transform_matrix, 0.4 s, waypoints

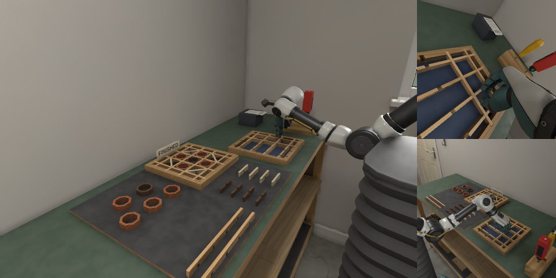R 578 -254 66, 2 -1 -100, 65 -76 1, 13, tips 15 33 124, 23 61 126, 6 61 125, -10 40 66, -21 39 59. Base. Camera 25 722 469, 68 -64 -36, -69 -72 -2
matrix: 0.763 0.646 0.016 0.578 0.646 -0.763 -0.006 -0.254 0.008 0.014 -1.000 0.066; gripper: 0.013; thumb: 0.015 0.033 0.124; index: 0.023 0.061 0.126; middle: 0.006 0.061 0.125; ring: -0.010 0.040 0.066; little: -0.021 0.039 0.059
base: 0.000 0.000 0.000

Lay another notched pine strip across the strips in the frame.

matrix: 0.716 0.698 0.001 0.572 0.698 -0.716 0.001 -0.256 0.001 0.000 -1.000 0.068; thumb: 0.015 0.032 0.124; middle: 0.006 0.060 0.125; little: -0.021 0.040 0.059
